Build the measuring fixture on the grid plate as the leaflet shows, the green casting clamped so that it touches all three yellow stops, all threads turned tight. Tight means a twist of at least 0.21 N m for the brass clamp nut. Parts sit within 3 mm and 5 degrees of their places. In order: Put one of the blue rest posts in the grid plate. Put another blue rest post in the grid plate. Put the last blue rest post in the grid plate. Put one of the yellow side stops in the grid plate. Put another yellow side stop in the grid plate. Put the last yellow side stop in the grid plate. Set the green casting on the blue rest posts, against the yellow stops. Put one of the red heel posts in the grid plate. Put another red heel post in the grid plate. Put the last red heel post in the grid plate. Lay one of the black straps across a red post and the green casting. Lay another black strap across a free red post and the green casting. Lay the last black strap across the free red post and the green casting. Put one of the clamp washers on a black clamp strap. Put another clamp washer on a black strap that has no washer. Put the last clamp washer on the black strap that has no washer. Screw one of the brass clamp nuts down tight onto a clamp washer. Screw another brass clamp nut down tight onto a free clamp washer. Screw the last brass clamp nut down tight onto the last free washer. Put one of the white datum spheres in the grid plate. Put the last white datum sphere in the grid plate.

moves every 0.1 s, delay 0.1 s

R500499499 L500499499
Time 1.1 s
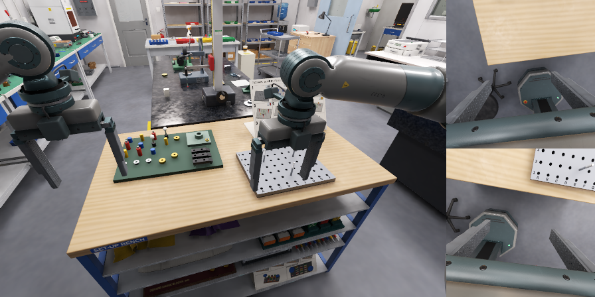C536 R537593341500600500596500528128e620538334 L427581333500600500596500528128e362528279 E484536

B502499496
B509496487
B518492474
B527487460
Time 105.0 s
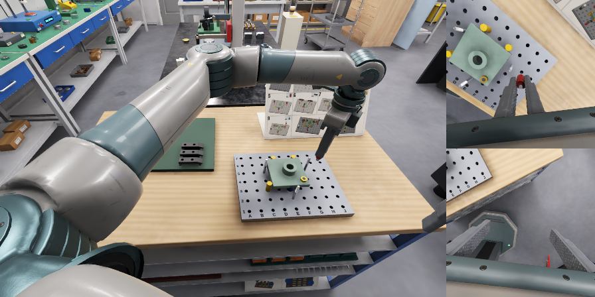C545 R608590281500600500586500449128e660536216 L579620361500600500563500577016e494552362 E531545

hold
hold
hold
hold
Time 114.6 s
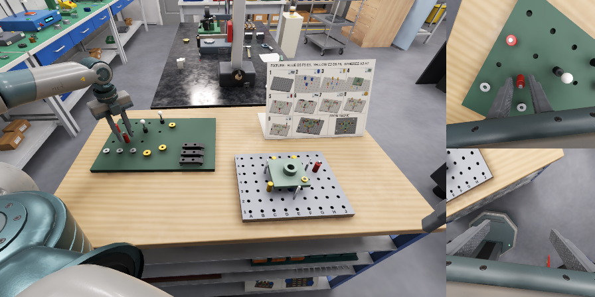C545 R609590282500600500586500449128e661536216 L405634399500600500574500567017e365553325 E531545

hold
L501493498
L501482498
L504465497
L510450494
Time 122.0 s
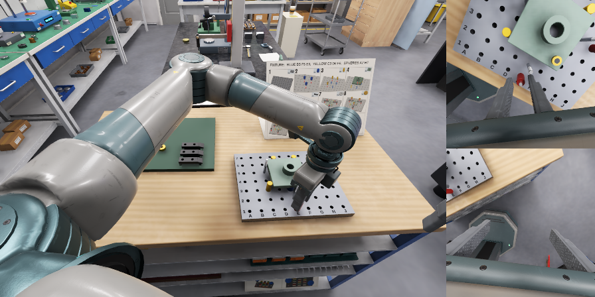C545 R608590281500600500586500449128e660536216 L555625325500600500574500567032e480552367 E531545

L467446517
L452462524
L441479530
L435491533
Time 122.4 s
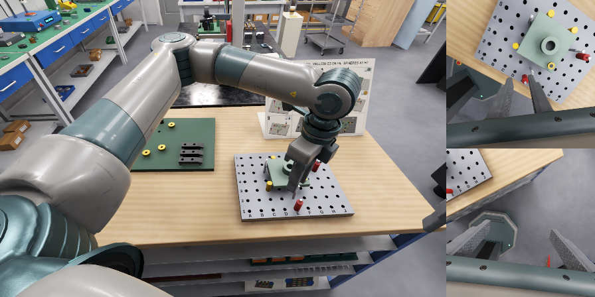C545 R608590281500600500586500449128e660536216 L544609331500600500574500567032e465544369 E531545

L433497535e422501504
L432499536e421502499
L432499535e422501494
L432500535
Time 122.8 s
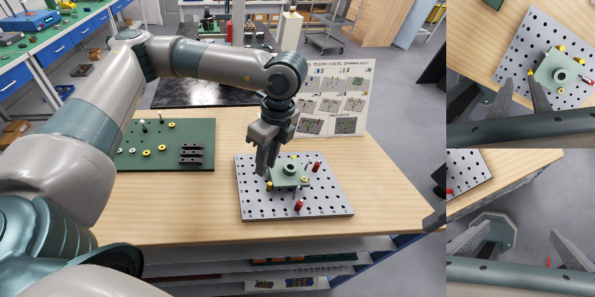C545 R608590281500600500586500449128e660536216 L524609342501600500574500567032e440545370 E531545

L432499535
L432499535
L433499535
L433500535e432504474
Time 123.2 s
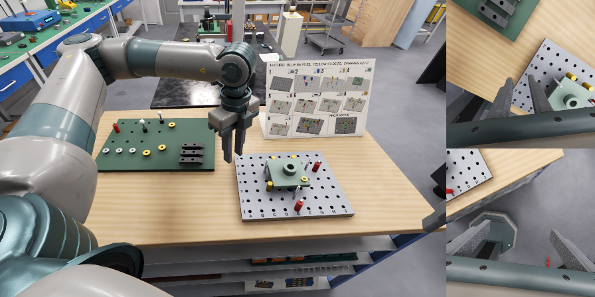C545 R608590281500600500586500449128e660536216 L503608353501600500574500567032e415547364 E531545

L433500535
L432499536
L432499536
L432499535
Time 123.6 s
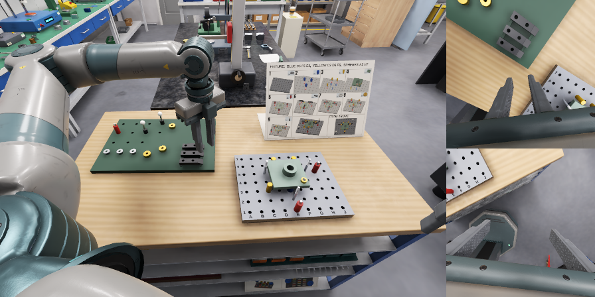C545 R608591281500600500586500449128e660536216 L482610365501600499574500567032e395549354 E531545

L433499535
L433499535
L433499535
L432499535
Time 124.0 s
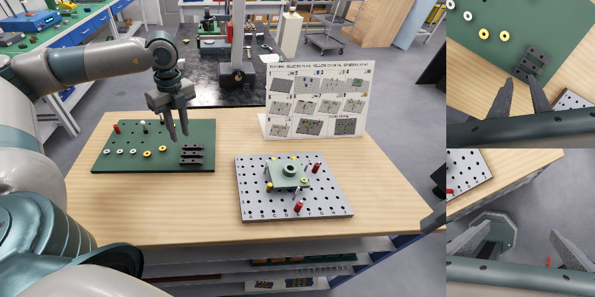C545 R608591281500600500586500449128e661536216 L461610376501600499574500567032e380551343 E531545

L432499535
L432499535
L433499535
L433499535
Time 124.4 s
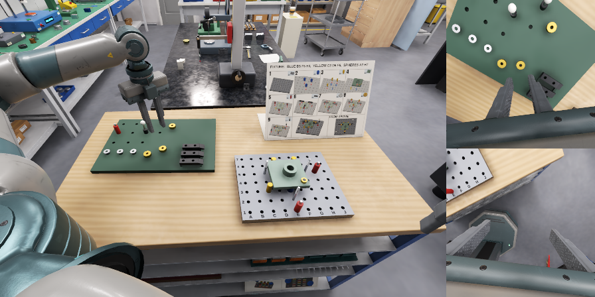C545 R609591282500600500586500449128e661536216 L439610388501600499574500567032e372551334 E531545

L433499534
L433500534
L434501535
L434505535
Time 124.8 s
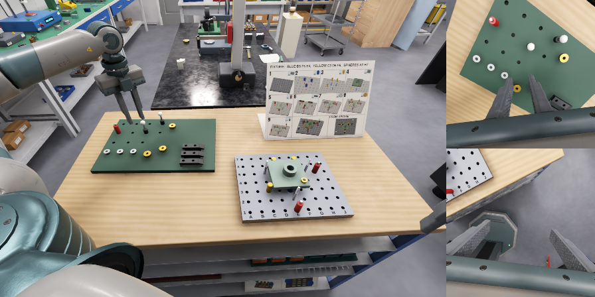C545 R609591282500600500586500449128e661536216 L418610399501600499574500567032e368551330 E531545

L435511534
L442520531
L450530526
L465534519
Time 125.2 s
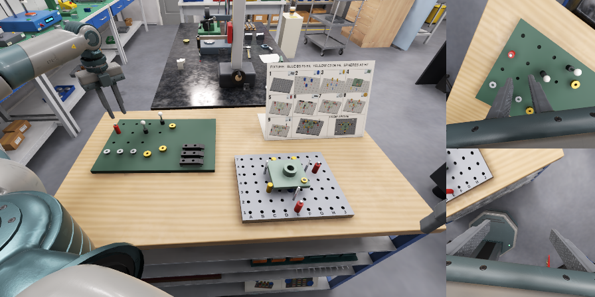C545 R609591282500600500586500449128e661536216 L398615410501600499574500567032e369552330 E531545

L479532511
L490523505
hold
hold
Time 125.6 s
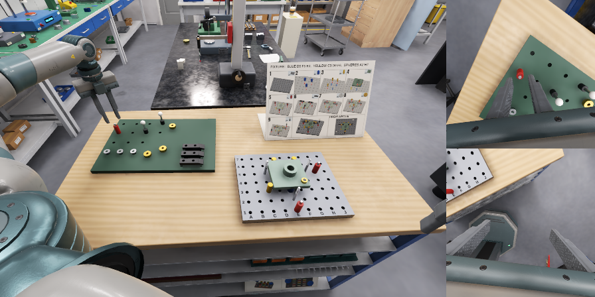C545 R609591281500600500586500449128e661536216 L390624414500600499574500567032e370553331 E531545

hold
hold
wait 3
L503498498
hold
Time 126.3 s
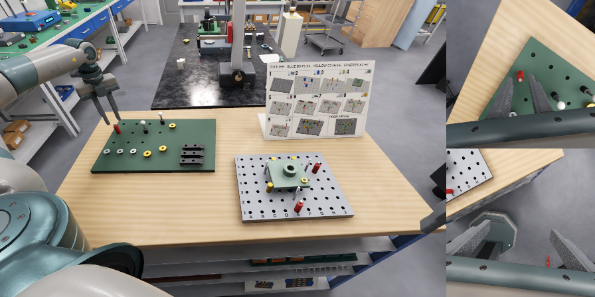C545 R609591282500600500586500449128e661536216 L390625414500600500574500567032e370553331 E531545

hold
hold
hold
L500500498
L499503497
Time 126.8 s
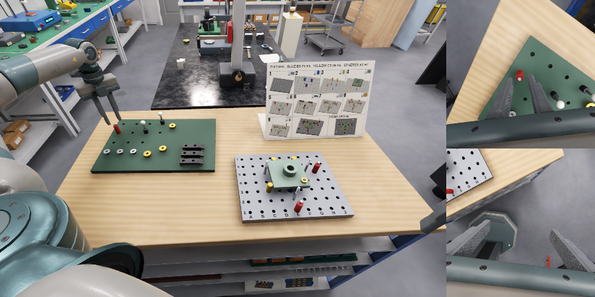C545 R609591282500600500586500449128e661536216 L391625414500600500574500567032e370553331 E531545

L498510497
L499516498
L499521499
L500522499
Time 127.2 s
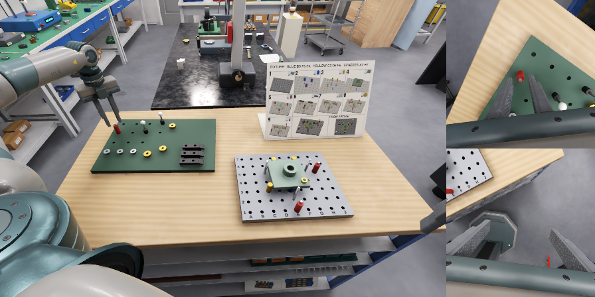C545 R609591282500600500586500449128e661536216 L390629414500600500574500567032e370554331 E531545

L500518499
L501512498
L501506498
hold
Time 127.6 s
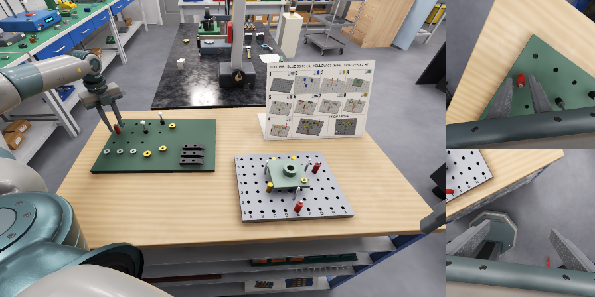C545 R609591282500600500586500449128e661536216 L390635413500600500574500567032e370555332 E531545

hold
hold
hold
L500498499501500500468
hold
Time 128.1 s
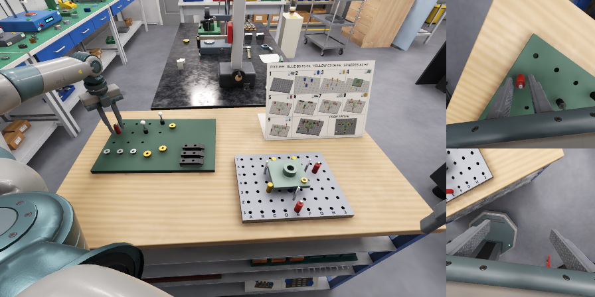C545 R609591282500600500586500449128e661536216 L390635413500600500574500567032e370555331 E531545

hold
hold
L500492499
L500481499
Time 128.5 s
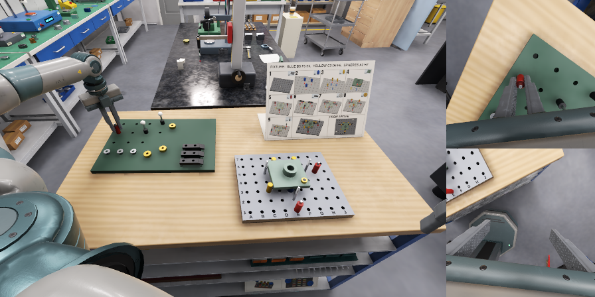C545 R609591282500600500586500449128e661536216 L390635413500600500574500567016e370555331 E531545

L508469496
L520459490
L537459483500499500500
L551467477499498500500
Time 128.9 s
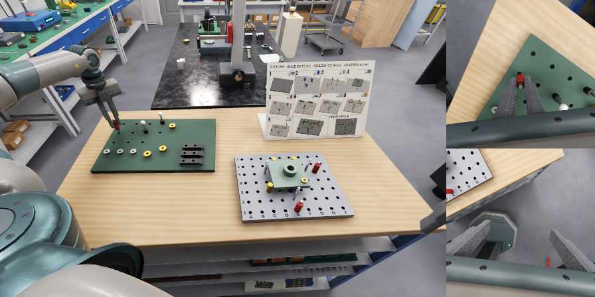C545 R609591281500600500586500449128e661536216 L394626412500600501574499567016e368553330 E531545

L561479474499498500500
L566489472499498500500
L568495470
L569498470499498499500
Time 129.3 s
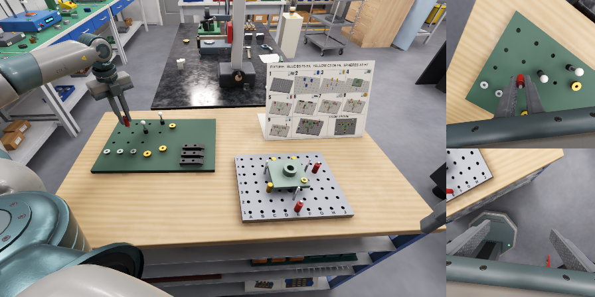C545 R609591282500600500586500449128e661536216 L412620405499600501572500569016e370553331 E531545

L569498469500498499500
L570499469500498499500e518502521
L569499469500498499500e522500524
L569499470499498499500e526502526
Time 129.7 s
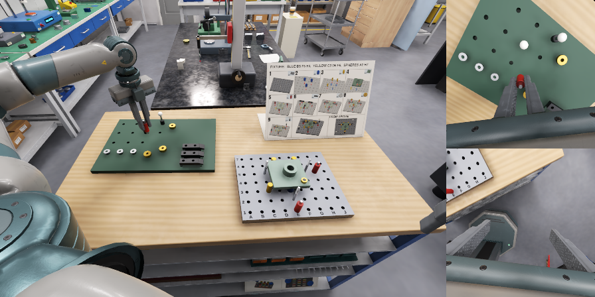C545 R609591282500600500586500449128e661536216 L434619396499600501571500571016e374554337 E531545

L569498470499498499500
L569498470499498499500
L569498470500498500500
L568499470500498500500
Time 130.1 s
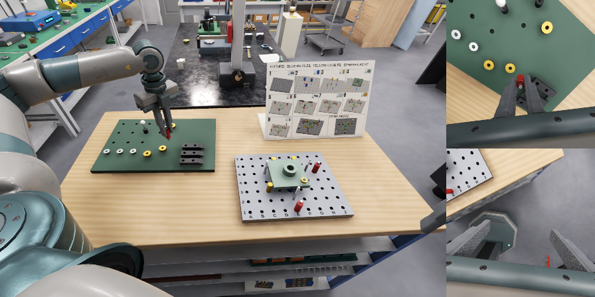C545 R609591282500600500586500449128e661536216 L456619387500600500569500572016e384555346 E531545

L568499470500498500500
L568499470500498499500e550505532
L568499470500498499500e552502531
L569499470500498499500
